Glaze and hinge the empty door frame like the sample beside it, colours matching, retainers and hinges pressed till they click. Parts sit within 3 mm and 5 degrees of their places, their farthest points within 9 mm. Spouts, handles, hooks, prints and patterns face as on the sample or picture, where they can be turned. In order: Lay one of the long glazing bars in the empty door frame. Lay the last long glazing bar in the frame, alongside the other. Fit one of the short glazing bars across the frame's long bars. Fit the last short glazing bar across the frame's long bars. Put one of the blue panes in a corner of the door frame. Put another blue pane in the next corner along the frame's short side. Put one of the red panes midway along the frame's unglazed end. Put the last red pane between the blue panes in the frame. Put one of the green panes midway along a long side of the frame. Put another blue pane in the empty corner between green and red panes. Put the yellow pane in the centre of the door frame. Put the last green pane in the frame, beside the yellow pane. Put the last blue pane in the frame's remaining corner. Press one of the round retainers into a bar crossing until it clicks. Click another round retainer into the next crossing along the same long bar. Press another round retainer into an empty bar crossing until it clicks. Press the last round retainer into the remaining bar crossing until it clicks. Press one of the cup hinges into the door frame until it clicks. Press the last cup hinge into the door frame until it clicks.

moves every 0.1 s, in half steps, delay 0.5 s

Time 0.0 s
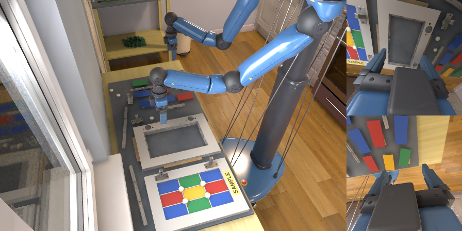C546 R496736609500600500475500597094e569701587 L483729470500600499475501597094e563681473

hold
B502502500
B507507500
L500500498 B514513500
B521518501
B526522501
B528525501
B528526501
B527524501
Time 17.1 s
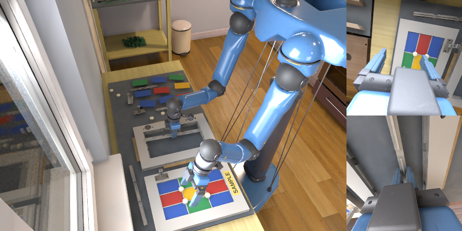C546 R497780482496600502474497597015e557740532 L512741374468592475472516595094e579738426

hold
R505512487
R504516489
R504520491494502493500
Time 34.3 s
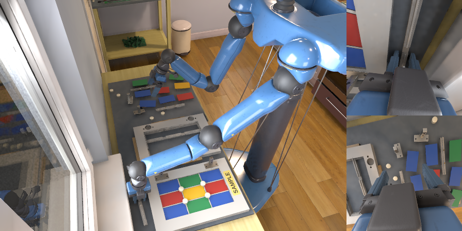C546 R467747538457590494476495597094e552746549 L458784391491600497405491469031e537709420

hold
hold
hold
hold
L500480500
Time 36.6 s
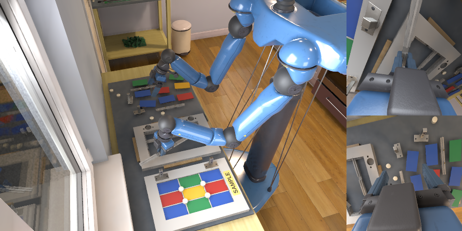C546 R467747538457590494476495597094e552746549 L483767444485599507440485578015e566741446

hold
L500500500500500500500
hold
hold
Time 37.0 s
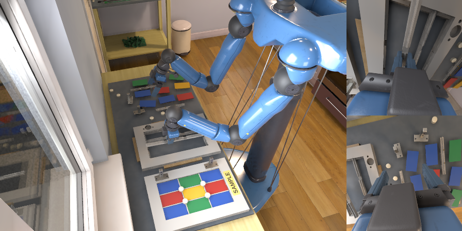C546 R467747538457590494476495597094e552746549 L493772465490599512474486596015e572744451

hold
hold
hold
L502508500505500503500
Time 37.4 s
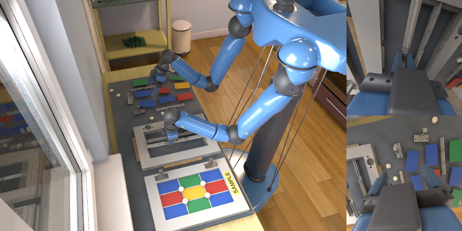C546 R467747538457590494476495597094e552746549 L494775466495599512475487596015e572743452

L502516500509500504500
L504514499507500503500
L506506501
L504510501502500498500
L502518502503500495500
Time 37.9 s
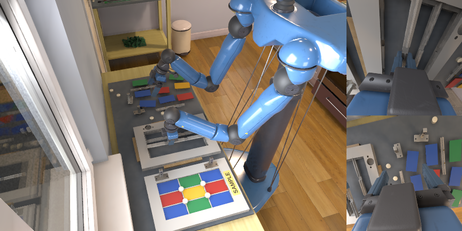C546 R467747538457590494476495597094e552746549 L493775466495599513476486596015e572743452

L502524502501500496500
L502530500
L501526494
L502520487
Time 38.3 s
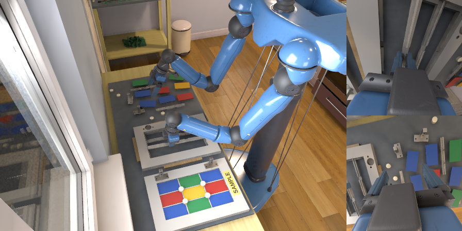C546 R467747538457590494476495597094e552746549 L494778466493598517476482595015e574744451

L503516485
L505516485
L503518485494502501500
L503520485492502500500
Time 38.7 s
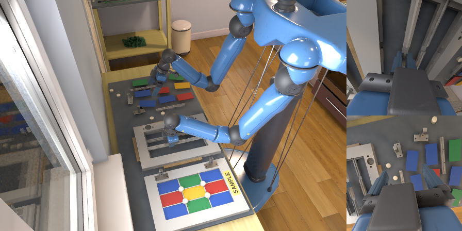C546 R467746538457590494476495597094e552746549 L494779466496598519475481595015e572743450

L504526487488502500500
L504530489485502499500
L502534491483502497500
L501540496481502498500
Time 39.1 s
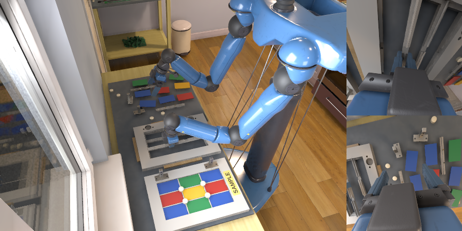C546 R467747539457590494476495597094e552746549 L494779466496598519475480595015e573744450

L500544498481502498500
L500548500484502499500
L500544500492502502500
L500540500502500502500
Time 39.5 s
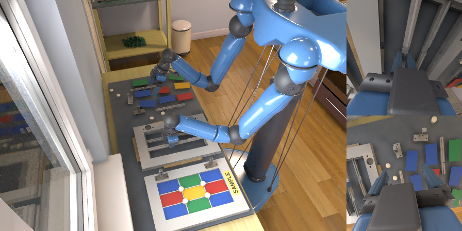C546 R467746538457590494476495597094e552746549 L494780465497599515474485595015e572743450

L500530500
L500520500504502499500
L500518500
hold
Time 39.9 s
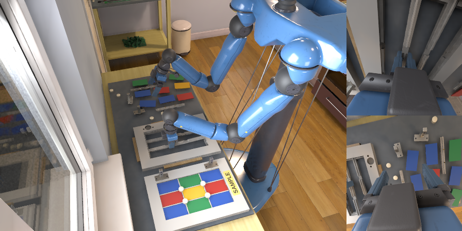C546 R468746538457590494476495597094e552746548 L494782465499600504474496597015e570742453

hold
hold
L500512498513502502500
L501510496521502504500
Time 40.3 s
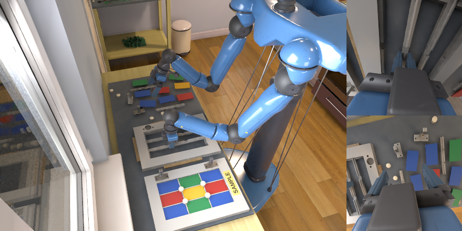C546 R467747538457590494476495597094e552746549 L494782465498600504474495597015e571743453

L502508491517502503500
L504508487
L504508487
hold
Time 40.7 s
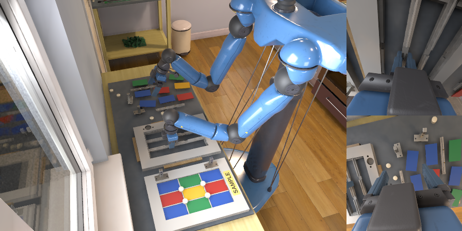C546 R467746538457590494476495597094e552746549 L494782465498600505474495597015e571743453

L504510489502502498500
L504516491497502496500
L503524495487502495500
L502532500478502492500
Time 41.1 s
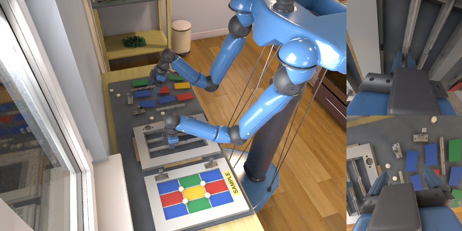C546 R467747539457590494476495597094e552746549 L494782465496599513475486596015e573744451

L500536502
L500538502495502497500
L502532502502502498500
R494504499 L502524500504502499500
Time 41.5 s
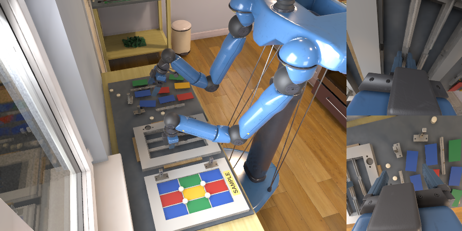C546 R467746538457590494476495597094e552746549 L494782465496599512475487596015e573744451

hold
hold
hold
hold
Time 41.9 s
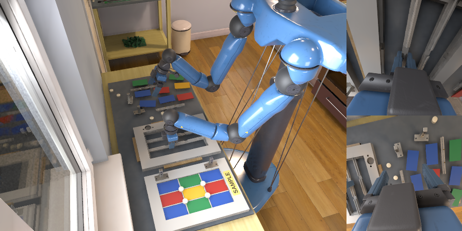C546 R468746537457590494476495597094e552746548 L494782465498600504474495597015e571743453

L501530504506502501500
L501536504508502500500
L501540504504502499500
L501542504498502498500
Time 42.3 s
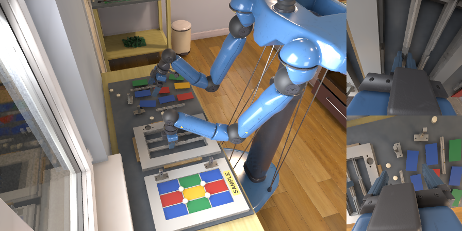C546 R467746538457590494476495597094e552746549 L494782465498600504474495597015e571743453

L501542504500502498500
L501540504504502499500
L500528502
L501516504502502498500
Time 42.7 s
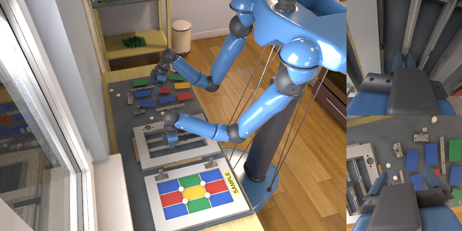C546 R468746538457590494476495597094e552746549 L494782465498600506474494596015e571743452

L501514504
hold
hold
hold
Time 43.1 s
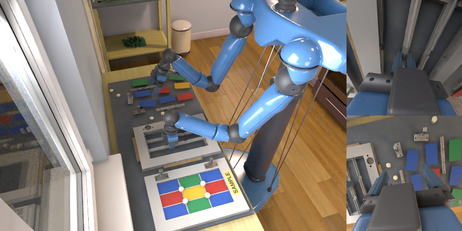C546 R468746538457590494476495597094e552746549 L494782465497600506474494596015e572743452

L500506502
L500502502499502496513
L500500502
L502500502502502498500
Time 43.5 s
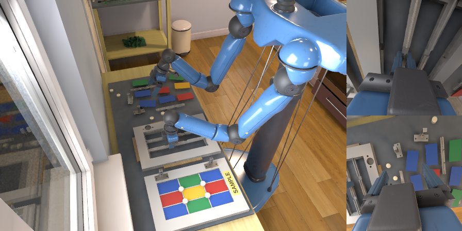C546 R467746538457590494476495597094e552746549 L494782465497600506474494596015e572743452

hold
hold
hold
hold
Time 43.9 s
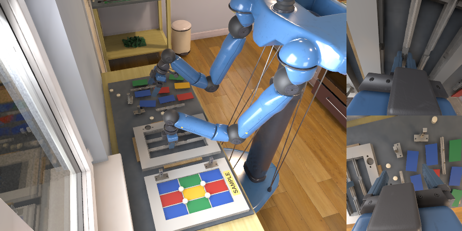C546 R467747538457590494476495597094e552746549 L494782465498600505475495597015e572743453

hold
L515500505
L536500509498500502500
L558498517497500505500
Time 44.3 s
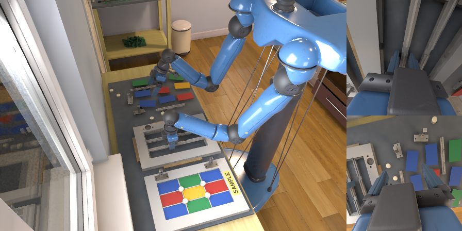C546 R467747538457590494476495597094e552746549 L494782466498600506475494597028e572743453

L578498521495498507500
L584498522493498507500
L584498522493500507500
L575500520495500505500
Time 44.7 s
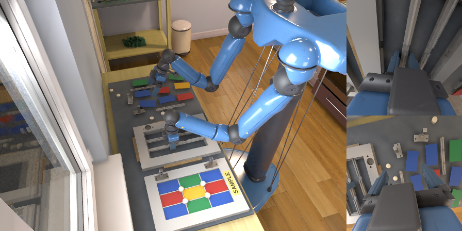C546 R467747538457590494476495597094e552746549 L496782466498600506475494597028e573744453

L565500518497498505500
L545500511
L526500507
L511500504
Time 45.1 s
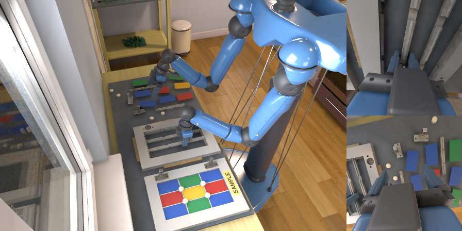C546 R467747538457590494476495597094e552746549 L513781471493600502475497597028e588749452

hold
hold
L500500500500500500472
L500500500
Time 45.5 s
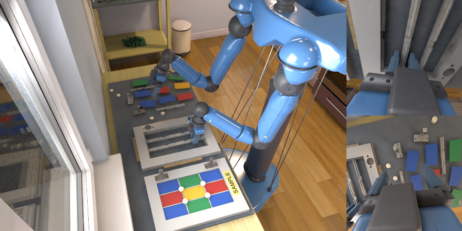C546 R467747538457590494476495597094e552746549 L525781474489599499474498596028e602751450

hold
hold
hold
hold
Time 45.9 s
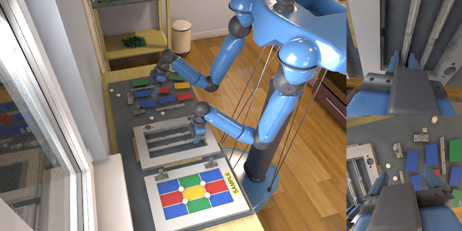C546 R467747538457590494476495597094e552746549 L526781474490599499474498596028e603751450

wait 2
L500506498
L502514498
L502522498
L502530498502500502500
L500534498498500498500
L500534500495500495500
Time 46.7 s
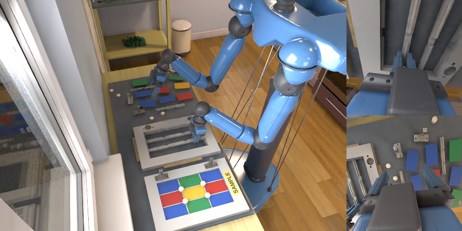C546 R467747538457590494476495597094e552746549 L526781474490599499474498597015e603751450

L500534500
L500536500503500495500
hold
L500534500
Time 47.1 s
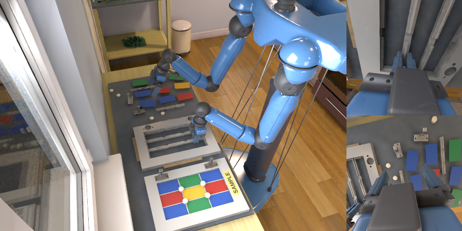C546 R467747538457590494476495597094e552746549 L526782474488599500474497596015e604751449

L500524500
L500514500
L500510500
hold
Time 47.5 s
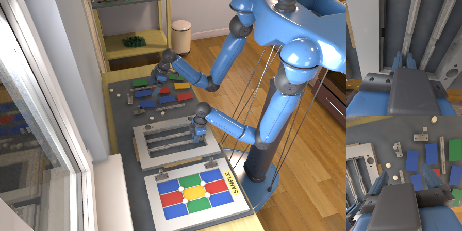C546 R468746538457590494476495597094e552746549 L526783474487599498474499597015e604751450

hold
hold
L500506500
L500502500503500495510
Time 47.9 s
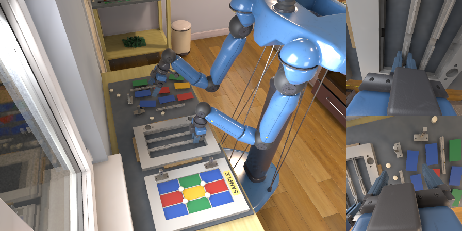C546 R467747538457590494476495597094e552746549 L526783474487599498474499597015e604751450

hold
hold
hold
L500500500501500496500
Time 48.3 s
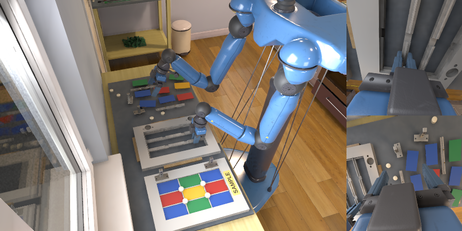C546 R467746538457590494476495597094e552746549 L526783474487599498474498597015e604751450

hold
hold
hold
R493508518500500498460 L500482500501500504500
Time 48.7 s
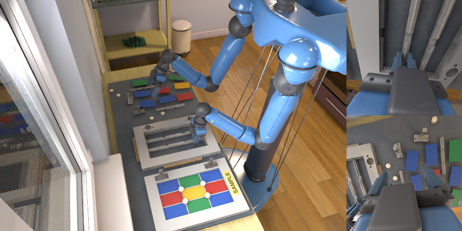C546 R467747538457590494476495597094e552746549 L526783474487599498474498597016e604751449

R484518540501500496460 L498460498502500512540
R471530569502502491460 L492434481502500522540
R463540591503502485500 L487418456501500526540
R460544604506502478460 L485432424496500521540
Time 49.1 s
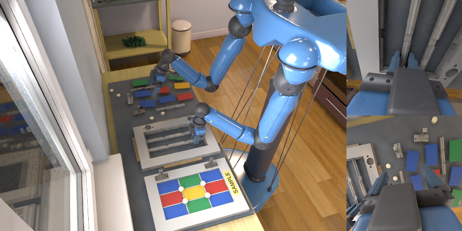C546 R467747538457590494476495597094e552746549 L526783474489599499474498597025e603751450

R460548608507502472460 L481456396490498512540
R460548608506500470463 L480472382485498509535
R462548604506500468500 L482476379485498507500
R472546585504502469500 L484476379485498505500
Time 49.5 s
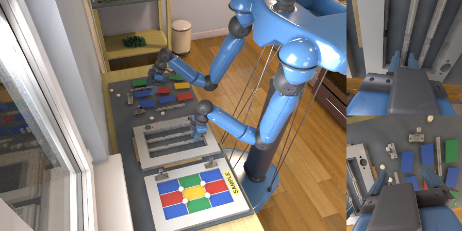C546 R464749544459591495476495597094e550746551 L525777473483599500474495597025e605751449

R484544560502502471500 L482474379483498506500
R492532530500500482500 L482474381485498505500
R498518511 L484476379486498503500
R500508502 L484476379486496503500
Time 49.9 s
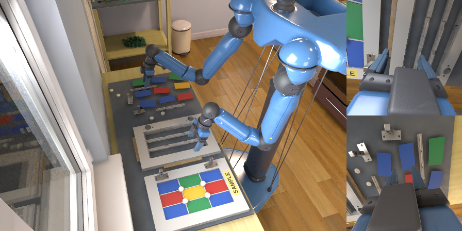C546 R454761569479598499476496597032e537740559 L521763452469595495475497597088e606751448

R502502500502500500500 L484474379488496502500
L484474381490498500500
L485476383
L485478385495498497500
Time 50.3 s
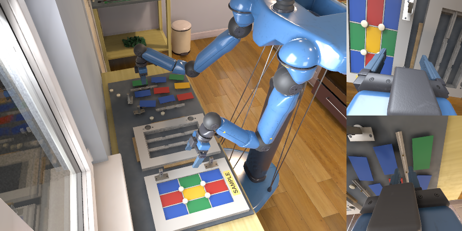C546 R450771583500600499476501597024e525732565 L518757426465592485473506596094e601751447

L487478393499498494500
L489482416501500494500
L493488446
R500500500 L497494476
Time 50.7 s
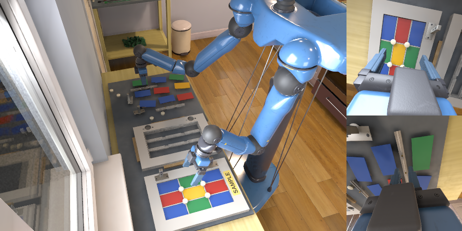C546 R450771584500600500476500597024e525732565 L514752400464591477472513595094e591749440

hold
hold
hold
R500512500
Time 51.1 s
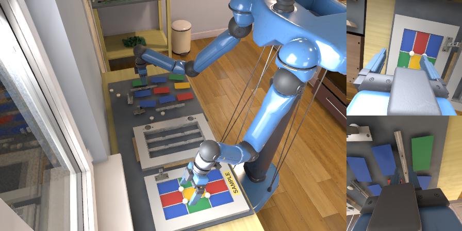C546 R450771584500600500476500597024e525732565 L511747377468592476472514595094e580744428

R498528500
R498544500
R500548500
R500538500
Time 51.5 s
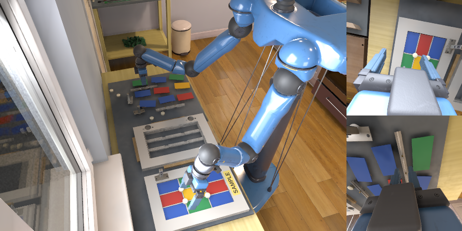C546 R450772584500600500476500597024e525732565 L511747374468592476472515595094e579743426

R500522500498500502500
R500510500
hold
hold
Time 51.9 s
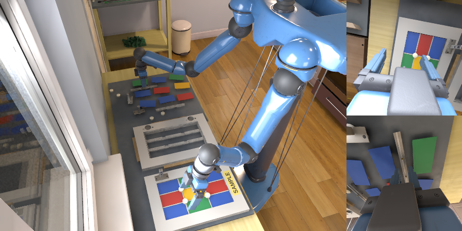C546 R450777584500600500476500597024e526732565 L511747374468592476472515595094e579743426

R500498500500500500476
hold
hold
hold
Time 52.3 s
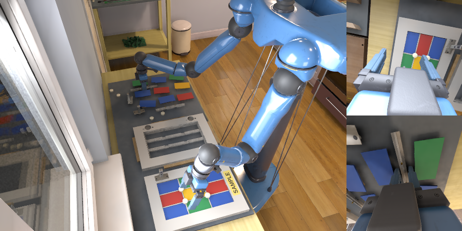C546 R450783584500600500476500597024e527733565 L511747374468592476472515595094e579743426

hold
hold
hold
hold
R502480500
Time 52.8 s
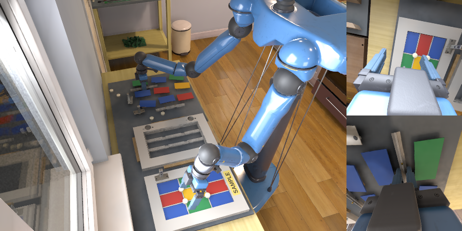C546 R450783584500600500476500597016e527733565 L511747374468592476472515595094e579743426

R501456496500498502500
R506436478502488508500
R513430454503478514500
R523452422503468514500
R532480394502462510500
R537498380502456508500
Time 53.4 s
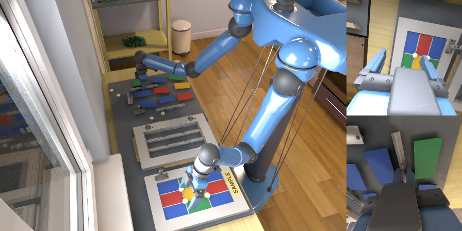C546 R450780584499600500476500597015e527733565 L511747374468592476472515595094e579743426

R537502378501452506500
R537502380501448506500
R539502380501446506500
R539502380501444504500
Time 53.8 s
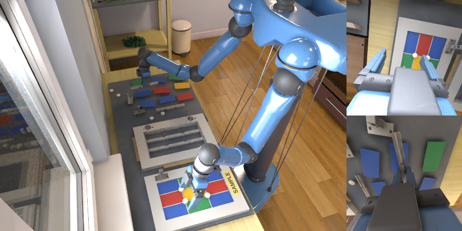C546 R453769571490599501458495591015e532737561 L511747374468592476472515595094e579743426

R539502380500444502500
R540502382502444502500
R540502382503446504500
R538502382502448502500
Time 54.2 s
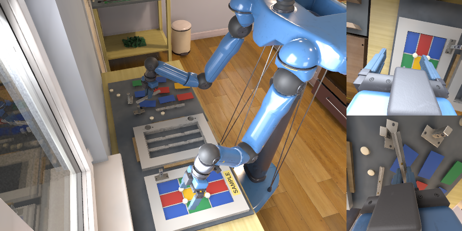C546 R461769544485599498428491569015e542743551 L511747374468592476472515595094e579743426

R540502382502450502500
R540500382504452499500
R540502382505456497500
R540504384505462497500
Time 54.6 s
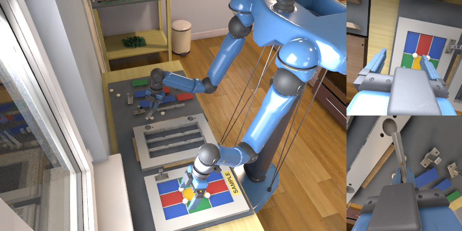C546 R470769518485599494406488533015e548745544 L511747374468592476472515595094e579743426

R538510392505468495500
R526520425505480495500
R514526460504490497500
R505518485
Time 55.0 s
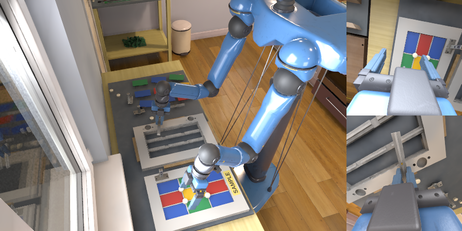C546 R479770492487599492401487496015e549744535 L511747374468592476472515595094e579743426

hold
hold
hold
hold
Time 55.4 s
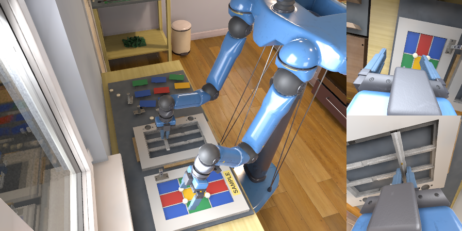C546 R486773472492600494404491475015e548741525 L511747374468592476472515595094e579743426

hold
hold
R502510502496500501500
R503520504
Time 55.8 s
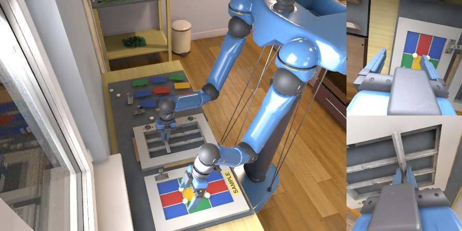C546 R486775471492600494404491474015e548740524 L511747374468592476472515595094e579743426

R501516506496500501500
R499508506
R499508504504500501500
R500516502511500502500
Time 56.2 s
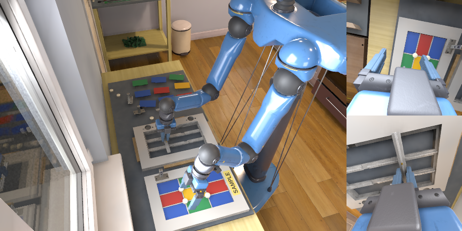C546 R486775471492599494404491474015e548740524 L511747374468592476472515595094e579743426

R500522500509500502500
R502528502
R507526503
R513522504
